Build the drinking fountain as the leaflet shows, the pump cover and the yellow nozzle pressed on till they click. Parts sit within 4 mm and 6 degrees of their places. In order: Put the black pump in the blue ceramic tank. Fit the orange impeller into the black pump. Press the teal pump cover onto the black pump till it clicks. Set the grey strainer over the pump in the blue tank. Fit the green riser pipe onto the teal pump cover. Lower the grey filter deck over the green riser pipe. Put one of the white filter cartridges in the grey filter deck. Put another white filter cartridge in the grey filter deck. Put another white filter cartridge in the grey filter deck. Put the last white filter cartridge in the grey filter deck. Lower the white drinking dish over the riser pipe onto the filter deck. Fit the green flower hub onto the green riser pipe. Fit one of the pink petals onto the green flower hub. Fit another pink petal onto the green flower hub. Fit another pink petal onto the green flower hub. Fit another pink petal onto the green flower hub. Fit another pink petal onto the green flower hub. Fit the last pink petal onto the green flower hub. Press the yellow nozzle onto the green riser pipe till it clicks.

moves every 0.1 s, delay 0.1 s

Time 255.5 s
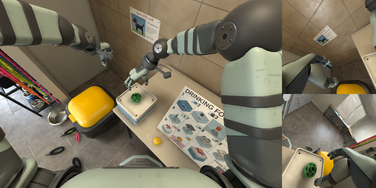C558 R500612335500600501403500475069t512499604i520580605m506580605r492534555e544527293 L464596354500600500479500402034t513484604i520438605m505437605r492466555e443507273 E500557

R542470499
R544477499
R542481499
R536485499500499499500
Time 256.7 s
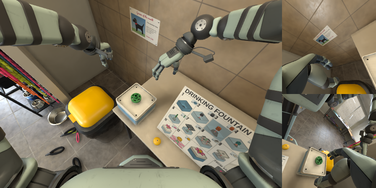C558 R528596334500600501403500474069t512499604i520580605m506580605r492534555e562517285 L464596354500600500479500402034t513484604i520438605m505437605r492466555e442507273 E500557

B501499487
B502498480
B502498474
B503497468
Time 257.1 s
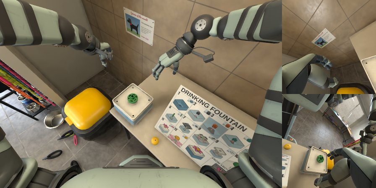C558 R528596335500600501403501474069t512499604i520580605m506580605r492534555e561517286 L464596354500600500479500402034t513484604i520438605m505437605r492466555e442507272 E500557

B503496461
B504495455
B505495450
B505495445
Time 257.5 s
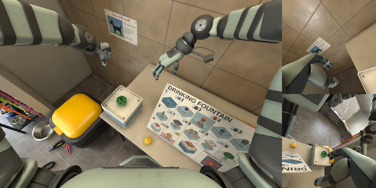C558 R528596334500600501403500474069t512499604i520580605m506580605r492534555e560517286 L464596354500600500479500402034t513484604i520438605m505437605r492466555e441507271 E500557

B505494440
B505494435
B506493431
B506493428
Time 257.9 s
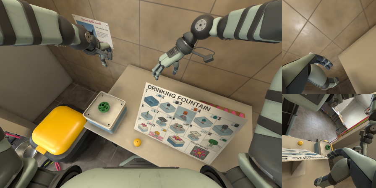C558 R528596334500600500403500474069t512499604i520580605m506580605r492534555e560517286 L464596354500600500479500402034t513484604i520438605m505437605r492466555e441507271 E500557

B507493424
B507492422
B507492421
B506492419
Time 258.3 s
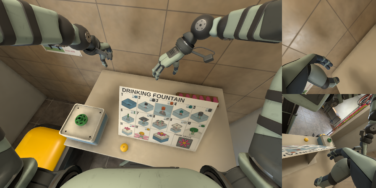C558 R528596334500600500403500474069t512499604i520580605m506580605r492534555e560517286 L464596354500600500479500402034t513484604i520438605m505437605r492466555e441507270 E500557

B507492418
B507492417
B507492417
B507492418
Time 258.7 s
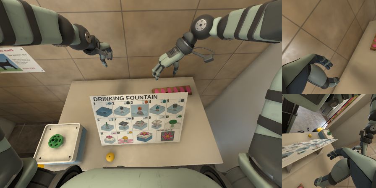C558 R528596334500600501403500474069t512499604i520580605m506580605r492534555e559517286 L464596354500600500479500402034t513484604i520438605m505437605r492466555e440507270 E500557

B507492420
B506492421
B506492424
B506493426
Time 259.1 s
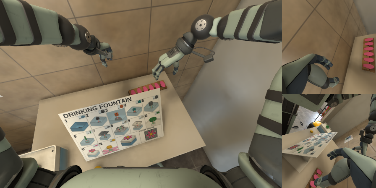C558 R528596334500600500403500474069t512499604i520580605m506580605r492534555e559517286 L464596354500600500479500402034t513484604i520438605m505437605r492466555e440507270 E500557

B506493429
B506493434
B506494438
B505495442
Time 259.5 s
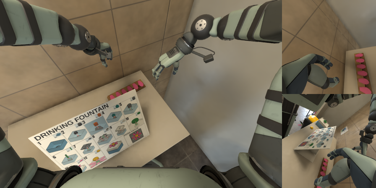C558 R528596334500600501403500474069t512499604i520580605m506580605r492534555e560517286 L464596354500600500479500402034t513484604i520438605m505437605r492466555e441507271 E500557

B504495448
B504495453
B504496459
B503497465
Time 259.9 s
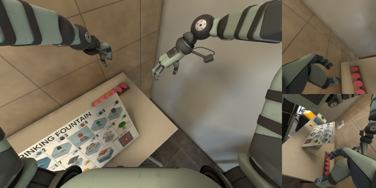C558 R528596334500600501403500474069t512499604i520580605m506580605r492534555e560517286 L464596354500600500479500402034t513484604i520438605m505437605r492466555e441507272 E500557

B502497471
B502498477
B502499484
B501499491
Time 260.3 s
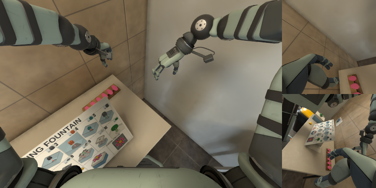C558 R528596334500600501403500474069t512499604i520580605m506580605r492534555e561517285 L464596354500600500479500402034t513484604i520438605m505437605r492466555e442507272 E500557

hold
hold
L493502503500496500500
L487506508500491500500
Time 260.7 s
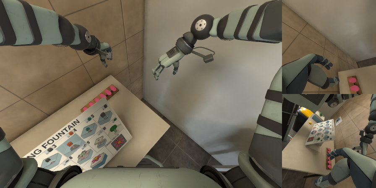C558 R528596334500600501403500474069t512499604i520580605m506580605r492534555e562517285 L464596355500600500480500402034t513484604i520438605m505437605r492466555e442507273 E500557

L482510512500487500500
L477513515500485500500
L474514518500483500500
L473514518500482500500
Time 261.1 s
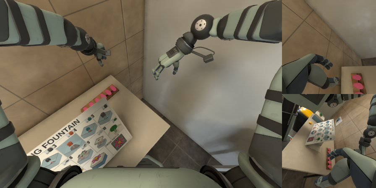C558 R528596335500600501403500474069t512499604i520580605m506580605r492534555e562517285 L455601361500600500500500400034t513484604i520438605m505437605r492466555e443510278 E500557

L474514516501481500500
L476514513501481500500
L479514508500481500500
L483514503500482500500
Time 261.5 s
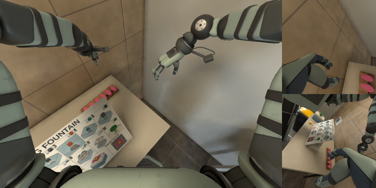C558 R528596334500600501403500474069t512499604i520580605m506580605r492534555e562517285 L444608368500600500529500404034t513484604i520438605m505437605r492466555e444516285 E500557

L487514497500482500500
L491514493501481500500
L494514489500481501500
L495514486500482500500
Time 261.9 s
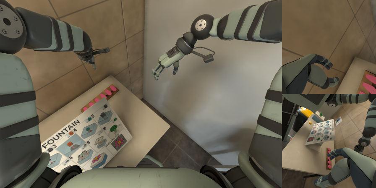C558 R528596334500600501403500474069t512499604i520580605m506580605r492534555e562517285 L439614367500600500555500416034t513484604i520438605m505437605r492466555e448521290 E500557

L495514486500482500500
L494514486500482500500
L495514486500482500500
L495514486500481500500
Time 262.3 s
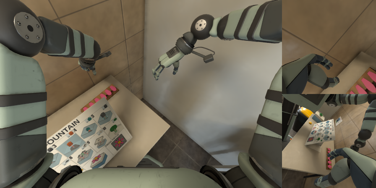C558 R528596334500600501403500474069t512499604i520580605m506580605r492534555e562517285 L436621361500600500576500435034t513484604i520438605m505437605r492466555e451524293 E500557

L495515486500481500500
L495515486500482500500
L495514486500482500500
L495514486500481500500
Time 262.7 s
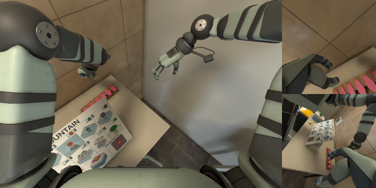C558 R528596334500600501403500474069t512499604i520580605m506580605r492534555e562517285 L434627356500600500591500459034t513484604i520438605m505437605r492466555e454529296 E500557

L494515485500481500500
L494515486500481500500
L494514486500482500500
L495514486500482500500
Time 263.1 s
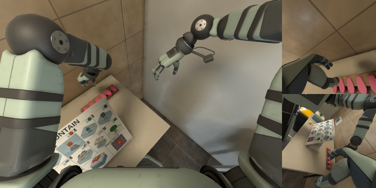C558 R528596334500600501403500474069t512499604i520580605m506580605r492534555e562517285 L431634350499600500599501487034t513484604i520438605m505437605r492466555e454535300 E500557

L495514485500481499500
L495514486500482499500
L494514486500482500500
L494515486500481500500
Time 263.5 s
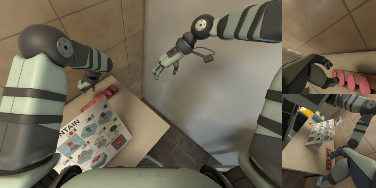C558 R528596334500600501403500474069t512499604i520580605m506580605r492534555e562517285 L429640344500600500599500515034t513484604i520438605m505437605r492466555e453540303 E500557

L494515486500481500500
L494514486500482500500
L495514485500482500500
L495514485500481500500
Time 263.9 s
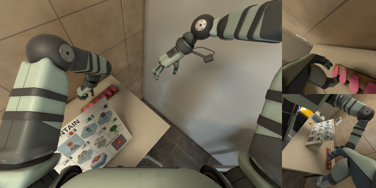C558 R528596334500600501403500474069t512499604i520580605m506580605r492534555e562517285 L427647338500600500590500543034t513484604i520438605m505437605r492466555e449547306 E500557

L495514486500482500500
L494514486500482500500
L494515486500481499500
L495515486500482499500
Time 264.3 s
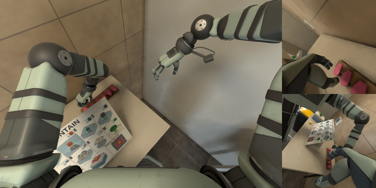C558 R528596334500600501403500474069t512499604i520580605m506580605r492534555e562517285 L424654332500600500575500567034t513484604i520438605m505437605r492466555e444553308 E500557

L495513486500483500500
L495511487500484500500
L496509490500487500500
L498506493500492500500
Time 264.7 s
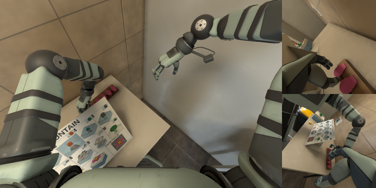C558 R528596334500600501403500474069t512499604i520580605m506580605r492534555e562517285 L422659327500600500555500583034t513484604i520438605m505437605r492466555e438559309 E500557

L499503496500496500500
L500500498
hold
hold
hold
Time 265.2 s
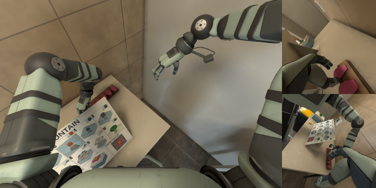C558 R528596334500600501403500474069t512499604i520580605m506580605r492534555e562517285 L422661326500600500551500586034t513484604i520438605m505437605r492466555e436561309 E500557

hold
L501499499
L502499499
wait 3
L501507494500499501500
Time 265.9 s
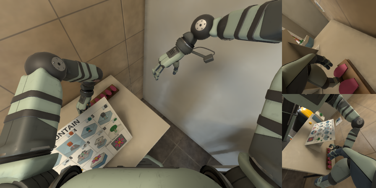C558 R528596334500600501403500474069t512499604i520580605m506580605r492534555e562517285 L422661326500600500551500586034t513484604i520438605m505437605r492466555e436561309 E500557

L501513491500499502500
L500513493
L499510497500500501500
L498506500
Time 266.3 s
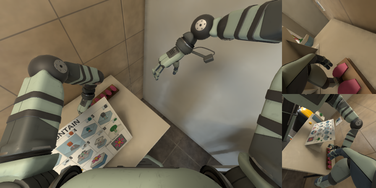C558 R528596334500600501403500474069t512499604i520580605m506580605r492534555e562517285 L422665324498600499550501587034t513484604i520438605m505437605r492466555e436564309 E500557

L497503501
L498501501
hold
hold
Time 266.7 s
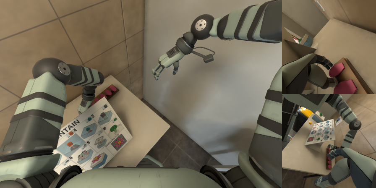C558 R528596334500600501403500474069t512499604i520580605m506580605r492534555e562517285 L421667325498600499550502587033t513484604i520438605m505437605r492466555e437566309 E500557

L500500498500501500500
L500500498500502500500t500501500
L499499498500502500500
L499499498500502500500
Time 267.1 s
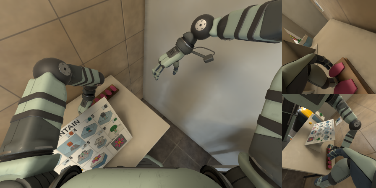C558 R528596334500600501403500474069t512499604i520580605m506580605r492534555e562517285 L421667325498600499552502586034t512484604i520438605m505437605r492466555e437566309 E500557

L499499498500503501500
L500499498500503501500
hold
Lt500499500
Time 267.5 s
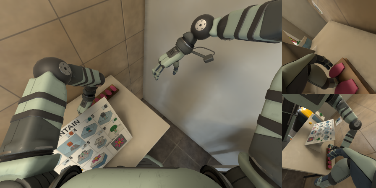C558 R528596334500600501403500474069t512499604i520580605m506580605r492534555e562517285 L421667324497600499555502584035t512485604i520438605m505437605r492466555e438566309 E500557

L500500499
hold
Lt500498500i500502500m500501500
Lt500495500i500505500m500505500
Lt500499500
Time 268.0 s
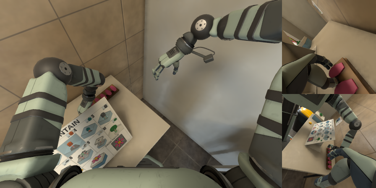C558 R528596334500600501403500474069t512499604i520580605m506580605r492534555e562517285 L421667324497600499555502584034t512484604i520438605m505438605r492466555e438566309 E500557

Lt500501500i500505500m500505500
Lt500499500i500502500m500502500
Lt501494499
Lt501489498i500503499m500502499r500500498
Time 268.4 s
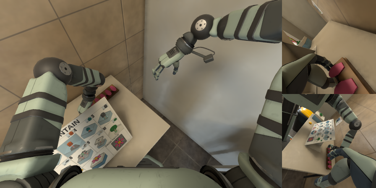C558 R528596334500600501403500474069t512499604i520580605m506580605r492534555e562517285 L421667324497600499555502584028t512483605i520443605m505443605r492466555e438566309 E500557

Lt501488498i499505499m500503499
L500499498501500500500i499506498r500500497
L501498498504500503500t501490498i499508498m500504499
L501497497507500507500t501490498r500500498
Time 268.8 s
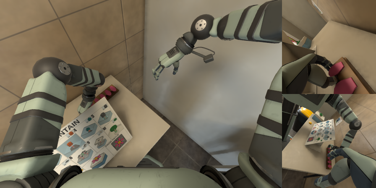C558 R528596334500600501403500474069t512499604i520580605m506580605r492534555e562517284 L421667324496600500555502584024t512480604i520442605m505444605r492466553e437566309 E500557

L502496497508500508500r500500498
L502495497507500507500r500500498
L501493498504500504500
L500488499500500500500t501489498r500500498
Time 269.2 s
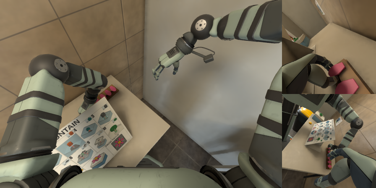C558 R528596334500600501403500474069t512499604i520580605m506580605r492534555e562517285 L421666324486598511555499584024t512480604i520443605m506445604r492466551e437563309 E500557

L499473500498500496500
L498458500496500493500
L499452499495500493500r499499498
L499451499495500494500
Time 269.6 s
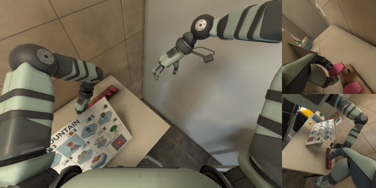C558 R528596334500600500403500474069t512499604i520580605m506580605r492534555e562517284 L421652324493599507555498584024t512480604i520443605m506445605r492466549e434553307 E500557

L499452499495500495500
L500452500496500496500
L501452500497500497500r500499499e515470487
L501453498e520470486
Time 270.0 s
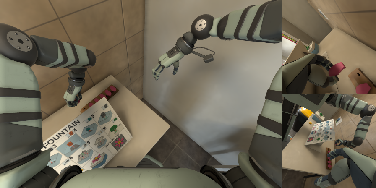C558 R528596334500600500403500474069t512499604i520580605m506580605r492534555e562517285 L421631325500600501555500584024t512480604i520443605m506445605r491465547e434539301 E500557

L501455498
L500461498
L500471499e519485491
L500479500e518490494
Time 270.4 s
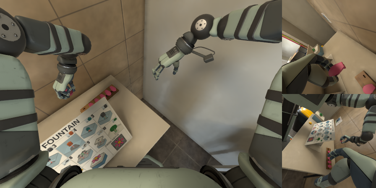C558 R528596334500600501403500474069t512499604i520580605m506580605r492534555e562517285 L421613324500600500555500584024t512480604i520443605m506445605r491464547e440527295 E500557

L500489499e510496498
Le504501501
hold
hold
L500499499
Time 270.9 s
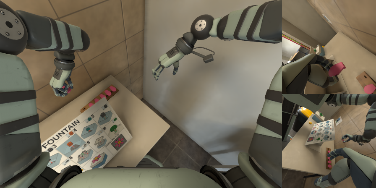C558 R528596334500600501403500474069t512499604i520580605m506580605r492534555e562517285 L421609324500600500555500584024t512480604i520443605m506445605r491464547e445523292 E500557

hold
B500500501
B500500506
B500500515
L499500498 B500500523
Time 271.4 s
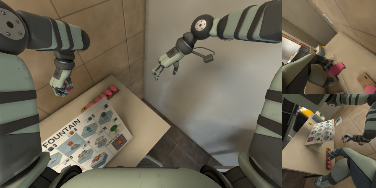C558 R528596334500600501403500474069t512499604i520580605m506580605r492534555e562517284 L421609325500600500555500584024t512480604i520443605m506445605r491464547e445523293 E500557

B500500531
B500500538
B500500544
B500500550
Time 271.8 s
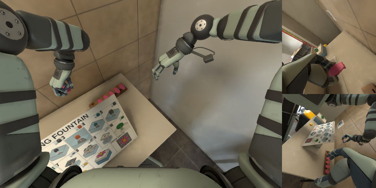C558 R528596334500600501403500474069t512499604i520580605m506580605r492534555e563517284 L421609324500600500555500584024t512480604i520443605m506445605r491464547e446523293 E500557

B500500557
B500500562
B500500567
B500500571
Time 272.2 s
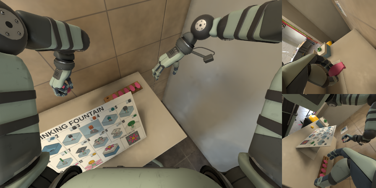C558 R528596334500600500403500474069t512499604i520580605m506580605r492534555e563517283 L421609324500600500555500584024t512480604i520443605m506445605r491464547e446523294 E500557

B500500574
B500500578
B500500580
B500500581
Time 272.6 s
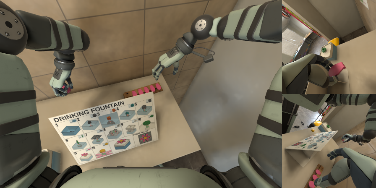C558 R528596334500600500403500474069t512499604i520580605m506580605r492534555e564517283 L421609324500600500555500584024t512480604i520443605m506445605r491464547e447523294 E500557

B500500581
B500500582
B500500581
B500500578
